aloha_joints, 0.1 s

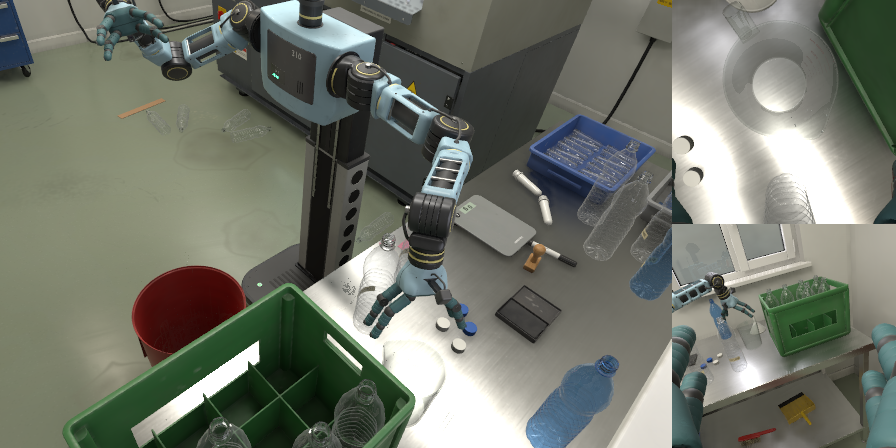R joints 42 38 -4 112 -72 69 -105, 477 -120 1359, 27 96 -7, 94 -28 -20, 112, tips 19 -66 131, 19 66 131, -19 66 131, -19 -66 131. L joints 86 88 -77 65 -102 81 -56, 413 714 1116, 20 25 -95, 85 -53 4, 112, tips 19 83 120, 19 -83 120, -19 -83 120, -19 84 120. Torso joints 794. Camera 930 939 1834, -56 -48 -68, -72 69 10
[1.503, 1.544, -1.349, 1.127, -1.788, 1.421, -0.973, 1.00, 0.019, 0.083, 0.120, 0.019, -0.083, 0.120, -0.019, -0.083, 0.120, -0.019, 0.084, 0.120, 0.727, 0.659, -0.069, 1.954, -1.249, 1.212, -1.838, 1.00, 0.019, -0.066, 0.131, 0.019, 0.066, 0.131, -0.019, 0.066, 0.131, -0.019, -0.066, 0.131, 0.794]

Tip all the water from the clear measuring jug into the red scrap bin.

[1.504, 1.557, -1.346, 1.144, -1.776, 1.419, -0.976, 1.00, 0.019, 0.084, 0.120, 0.019, -0.084, 0.120, -0.019, -0.083, 0.120, -0.019, 0.084, 0.120, 0.728, 0.658, -0.070, 1.954, -1.250, 1.211, -1.838, 1.00, 0.019, -0.066, 0.131, 0.019, 0.066, 0.131, -0.019, 0.066, 0.131, -0.019, -0.066, 0.131, 0.794]
